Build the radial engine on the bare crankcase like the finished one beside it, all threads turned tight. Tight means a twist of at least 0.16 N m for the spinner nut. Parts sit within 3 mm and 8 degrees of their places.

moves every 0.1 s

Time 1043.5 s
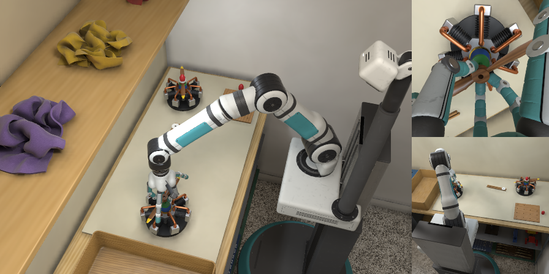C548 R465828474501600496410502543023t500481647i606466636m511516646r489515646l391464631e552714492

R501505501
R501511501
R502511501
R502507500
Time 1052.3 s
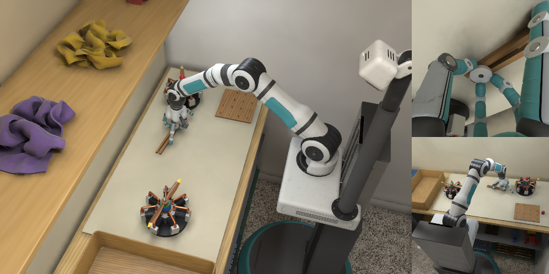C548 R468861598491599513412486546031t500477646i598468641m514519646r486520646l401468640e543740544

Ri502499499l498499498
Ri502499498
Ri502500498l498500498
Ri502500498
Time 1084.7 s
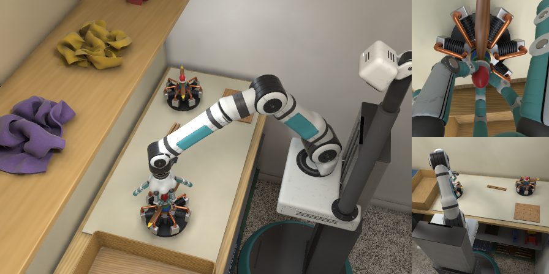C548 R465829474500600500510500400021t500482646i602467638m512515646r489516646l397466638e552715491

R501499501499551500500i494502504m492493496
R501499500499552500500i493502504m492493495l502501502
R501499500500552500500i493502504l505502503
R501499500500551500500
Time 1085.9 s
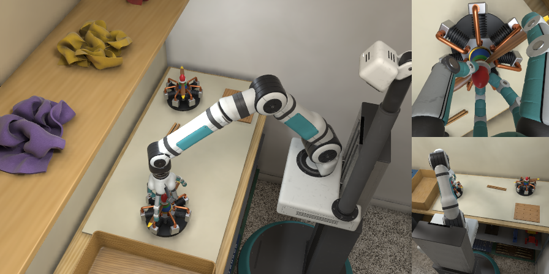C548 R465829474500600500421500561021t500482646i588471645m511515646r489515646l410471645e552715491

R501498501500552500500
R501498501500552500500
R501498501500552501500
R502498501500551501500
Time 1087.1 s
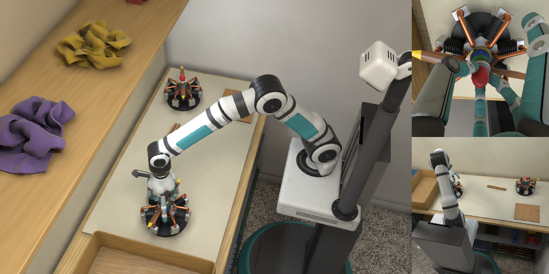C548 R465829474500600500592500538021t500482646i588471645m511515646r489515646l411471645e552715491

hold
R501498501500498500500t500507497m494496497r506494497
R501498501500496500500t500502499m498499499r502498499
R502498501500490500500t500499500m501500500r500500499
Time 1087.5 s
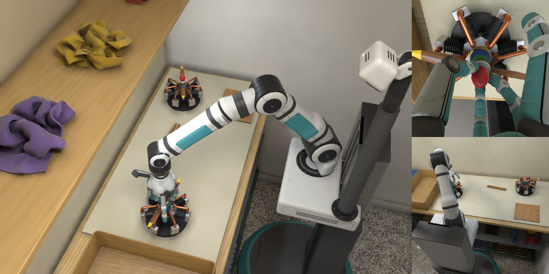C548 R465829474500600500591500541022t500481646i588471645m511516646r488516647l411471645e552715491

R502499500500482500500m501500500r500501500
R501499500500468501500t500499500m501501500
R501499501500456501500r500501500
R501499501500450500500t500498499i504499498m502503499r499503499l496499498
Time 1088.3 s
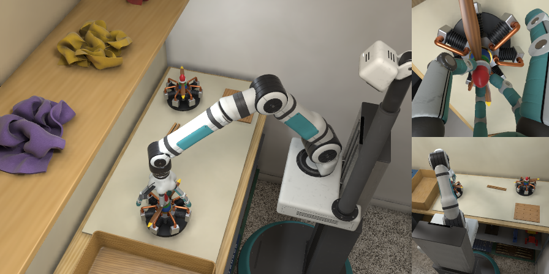C548 R465829474500600500493500600031t500477646i594470642m514519646r486519646l406469643e552715491

R501499501500449500500t500499501i516495490l487496492
R501499501500448500500i511496491l489497492
R501499501500448500500i508497493l492497493
R502499501500449500500
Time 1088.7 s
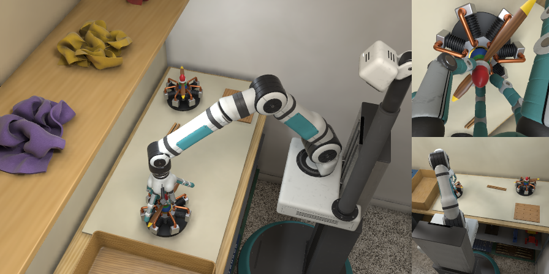C548 R465829474500600500431500573032t500476647i609465633m514520646r486519646l392465633e552715491

R502499501500449500500
R501499500500448500500
R501499500500448500500i501500499
R501499500500449500500
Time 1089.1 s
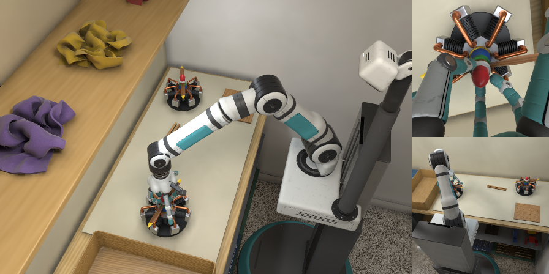C548 R465829474500600500400500504032t500476647i612464630m514520646r486519646l392465633e552715491

R501498501500449500500
R502498501500448500500
R502499501500448500500
R501499501500449500500
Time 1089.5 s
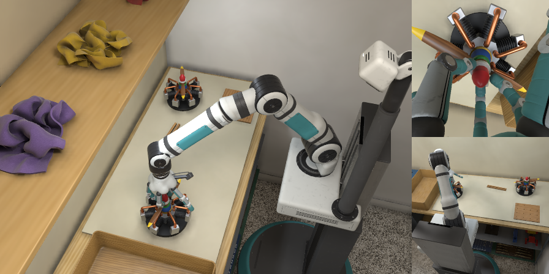C548 R465829474500600500433500426032t500476647i613464629m514520646r486519646l392464633e552715491

R501499501500449500500
R501499501500448500500
R501499500500448500500
R501499500500449500500
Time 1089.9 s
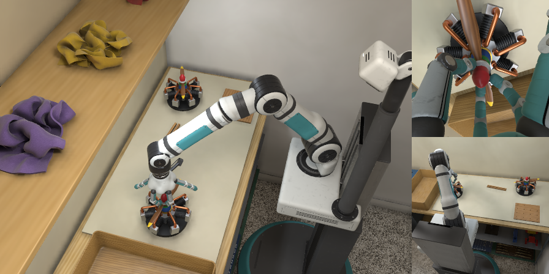C548 R465829474500600500504500400032t500476647i613464629m514520646r486519646l392464633e552715491

R502499501500449500500
R502499501499448500500
R501498501499448501500
R501498501500449501500
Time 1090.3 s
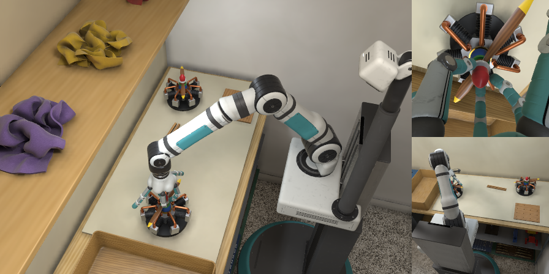C548 R465829474500600500573500431032t500476647i613464629m514520646r486519646l392464633e552715491

R502499500500449500500
R502499500500449500500
R501499501500462500500
R501499501500482500500
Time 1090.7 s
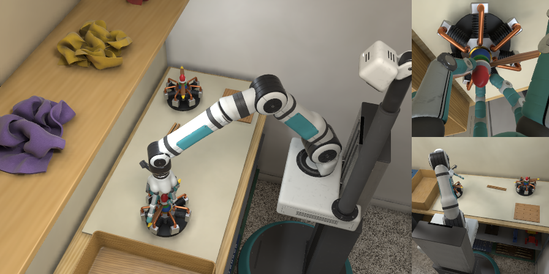C548 R465829474500600500600500494032t500476647i613464629m514520646r486519646l392464633e552715491

hold
hold
R501498501500501501500l495499496
R501498501500502501500t500504500m498497500r502497500
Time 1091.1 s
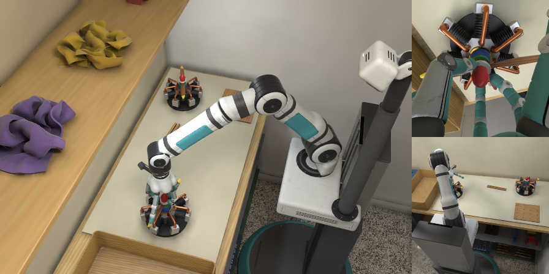C548 R465829474500600500600500498032t500476647i613464629m514520646r486519646l391464633e552715491

R502499501500504500500t500505500m498496500r503496500
R502500500500510500500t500505500m497496500r503496500
R501499500500518500500t500501500m497496500r503496500
R501499501500532500500t500504498i499500501m498498499r502496498l501500501
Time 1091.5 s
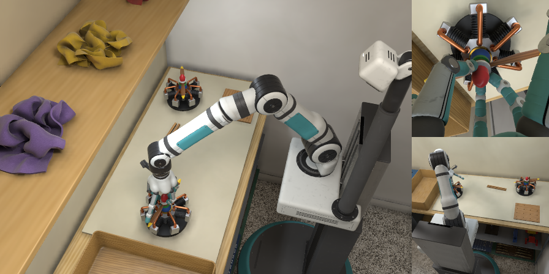C548 R465829474500600500598500482025t500480647i613464629m512516647r488517647l387464629e552715491

R501499501500544500500t500509495i496501504m496495496r504493495l504501503
R501499501500550500500t500512493i494502505m494493494r505491493l506502505
R501499501500551500500i494502505l506502505
R502499501500551500500t500511495i494502505m493493495r505491495l506502505
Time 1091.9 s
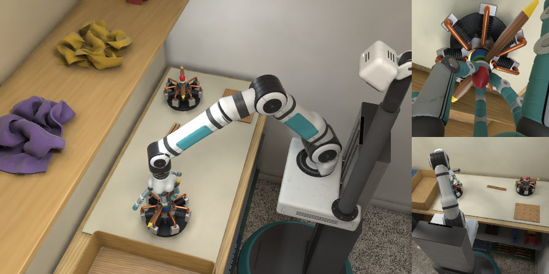C548 R465829474500600500563500423022t500482645i607465634m512515646r489516646l392465634e552715491

R502498500500552500500t500510495i494502505l506502505
R501498500500552500500i494502504l506502505
R501499500500551500500i494502504r506491495l506502504
R501498500500551501500i493502504l506502504
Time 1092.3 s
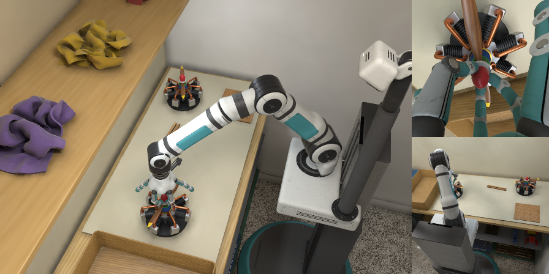C548 R465829474500600500501500400022t500482646i601467639m512515646r489516646l398467638e552715491

R501498501500552501500i493502504l504501502
R501498501499552500500i493502504l504501502
R501498501499551500500i493502504l504501502
R501498501500551500500l505502502
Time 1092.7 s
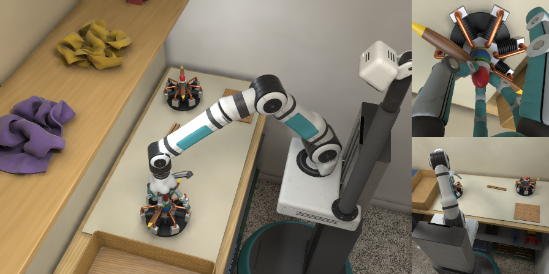C548 R465829474500600500424500435022t500482646i593470643m512515646r489516646l405469642e552715491

R501498501500552500500
R501498501500552500500i498501501l504502502
R501498501500552500500
R501498501500552501500
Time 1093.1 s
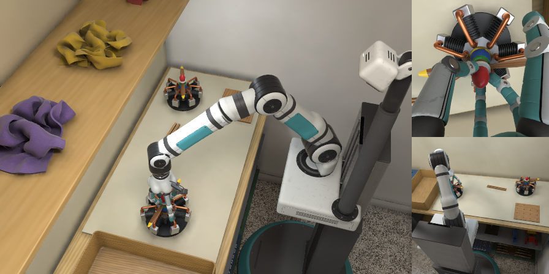C548 R465829474500600500400500507022t500482646i590471645m512515646r489516646l409471644e552715491

R501498501500552501500
R501498501500551500500
R501498501499551500500
R501498501500552501500
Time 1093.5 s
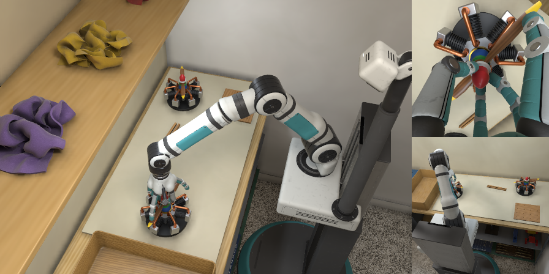C548 R465829474500600500427500568022t500482646i589471645m512515646r489516646l410471645e552715491

R501498501500552500500
R501498501500551500500
R501498501500551500500m492494496l501500500
R502498501500552501500
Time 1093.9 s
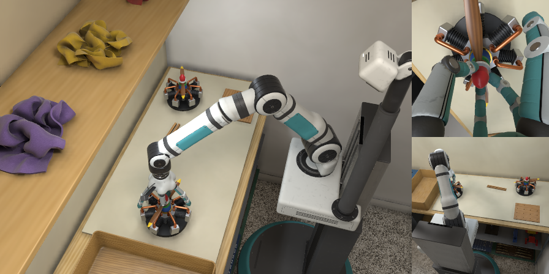C548 R465829474500600500505500600022t500482646i589471645m511515646r489516646l410471645e552715491

R502498501500552501500
R502498501500552500500
R502498501500552500500
R502498501500551500500
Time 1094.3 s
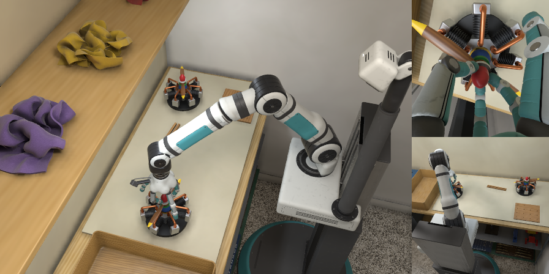C548 R465829474500600500574500567021t500482646i589471645m511515646r489515646l411471645e552715491

R502498501500538500500
R502498501500518500500
Rr507492495
hold
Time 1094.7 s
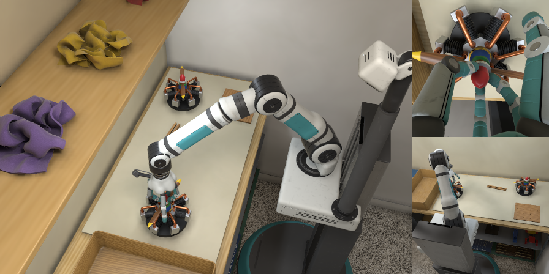C548 R465829474500600500592500538021t500482646i589471645m511515646r489516646l411471645e552715491

Rt500510495r507493495
R502498500500499500500t500505498m497497498r503496498
R502498500500497500500t500499500m500500501r499500500
R501498501500492500500m500501500
R501499501500486500500m500501500r500501500
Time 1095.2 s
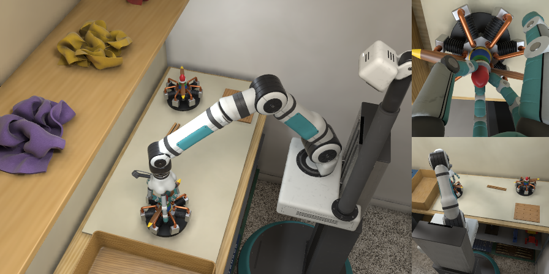C548 R465829474500600500591500541024t500480647i589471645m512516647r488516646l411471645e552715491

R501499501500475500500t500500499r500501499
R501499500500460500500t500498500i502499499m501501500r500502500l498499499
R501499501500451500500t500497500m502502500r499503500
R502499501500449500500r499502500
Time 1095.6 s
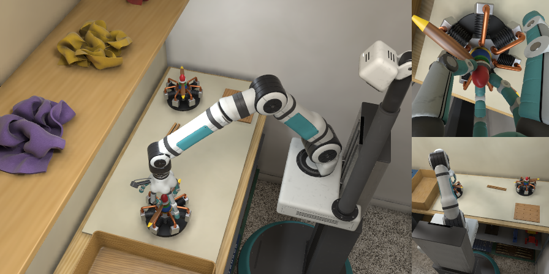C548 R465829474500600500555500584028t500478646i590471645m512518647r487518646l410471644e552715491

R502499501500449500500i502500499r499501500l498500499
R501499500500449500500i511496493m501501500l489497494
R501499500500448500500i513496492l487496492
R501499501500448500500t500499500i513496492l484494490
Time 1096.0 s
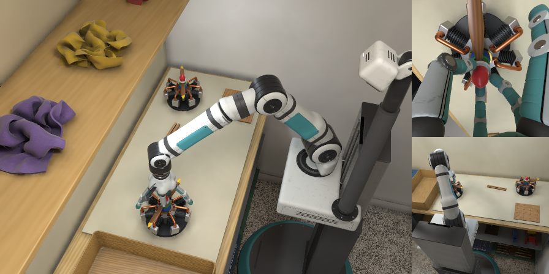C548 R465829474500600500491500600031t500477646i596469642m513519647r486519646l404469641e552715491

R501498501500449500500i511496492r500501500l487495491
R501498501500449500500i509497493
R502499501500448500500i506498494l496499496
R502499501500448500500i504499496
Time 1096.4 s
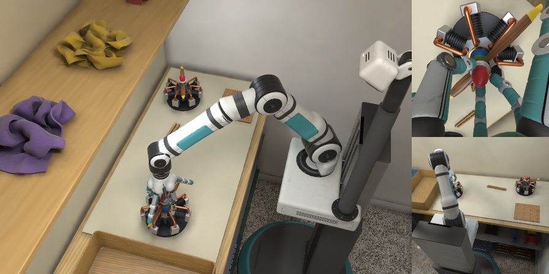C548 R465829474500600500418500557032t500476646i610464631m514519647r486520646l390464632e552715491

R501499501500449500500l497499497
R501499500500449500500
R501499500500448500500
R502499501500448500500
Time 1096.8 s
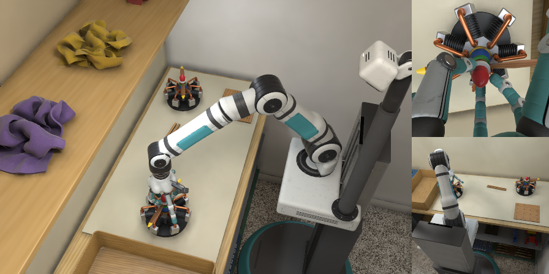C548 R465829474500600500402500483032t500476646i612464629m514519647r486520646l389464631e552715491

R502499501500449500500l497499497
R501499501500449500500
R501499500500448500500
R501499500500448500500
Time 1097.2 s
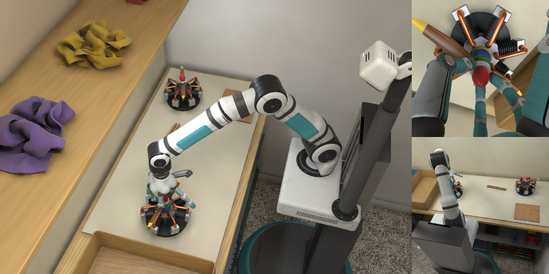C548 R465829474500600500442500419032t500476646i612464629m514519647r486520646l389464631e552715491

R501498501500449500500
R501498501500449500500
R502499501500449501500
R502499500500448501500
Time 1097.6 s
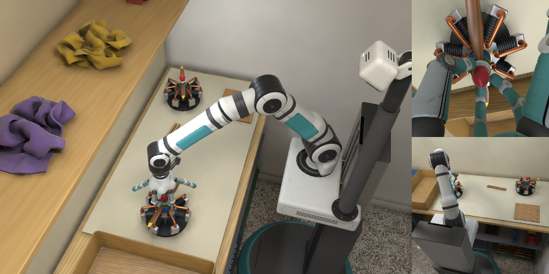C548 R465829474500600500505500400032t500476646i612464629m514519647r486520646l389464631e552715491

R501499500500448500500
R501499501500449500500
R501499501500449500500
R502498501500448501500
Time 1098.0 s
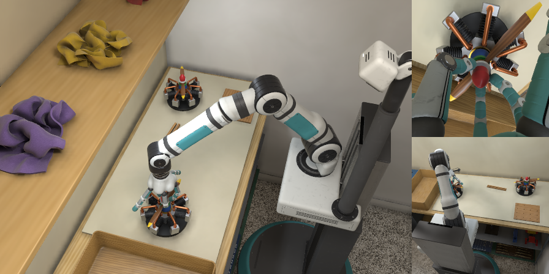C548 R465829474500600500580500440032t500476646i612464629m514519647r486520646l389464631e552715491

R502499501500448501500
R501499501500455500500
R501499501500475500500
R501499500500492500500
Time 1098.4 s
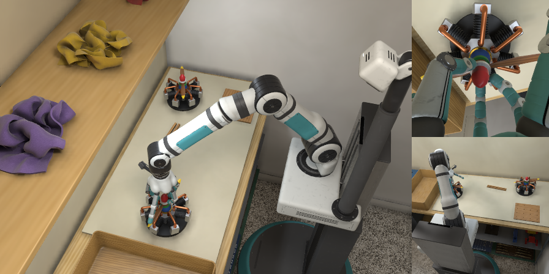C548 R465829474500600500600500497032t500476646i612464629m514519647r486520646l389464631e552715491

hold
hold
R501499501500502500500t500502500m499498500r501498500l498500498
R501499501500504500500t500504500m497496500r502496500
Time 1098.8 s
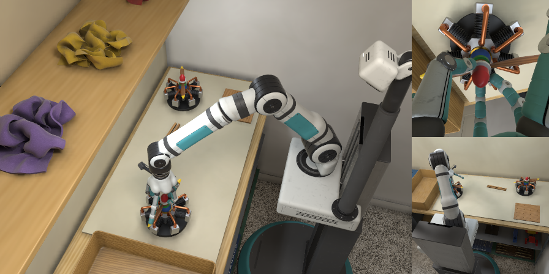C548 R465829474500600500600500498032t500476646i612464629m514519647r486520646l389464631e552715491

R502499501500510500500t500504500m497496500
R502499501500518500500t500504500m497496500r503496500l498499498
R501499501500532501500t500501500m499499500r501500500
R501499501500544501500t500505498i498500502m497496498r502497498l499499499
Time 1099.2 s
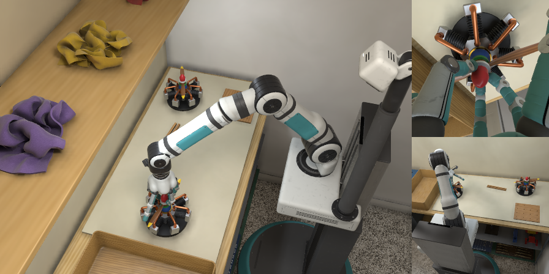C548 R465829474500600500595500468024t500480647i612464629m512516647r488517647l389464631e552715491

R501499500500550500500t500508495i495501504m495493495r504493495l502501502
R501499500500551500500t500510494i494502505m493491494r506492495l506502505
R501499500500552500500i494502505r505493496l508503506
R501498501499552500500t500510495i494502505m492492494r505492496l507502505
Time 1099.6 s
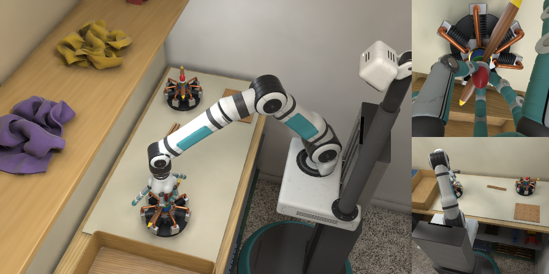C548 R465829474500600500547500412022t500481645i607465634m512514647r489516646l394466635e552715491

R501498501499551500500i494502505l506502505
R501498501500551500500i494502504m491492494l506502504
R501498501501552500500i494502504l506502504
R501498501500552500500i494502504l502501501
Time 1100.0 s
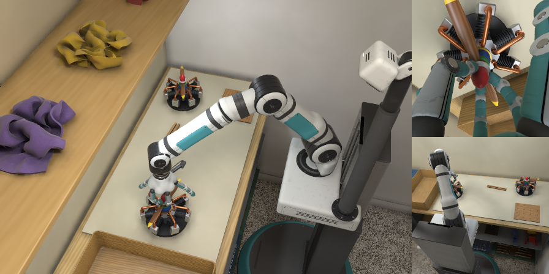C548 R465829474500600500472500404022t500482645i600467639m512514646r489516646l403469642e552715491

R501498501500551500500i493502504
R501498501500551500500i493502504r506493496
R501498501500552500500
R501498501500552501500i495502502
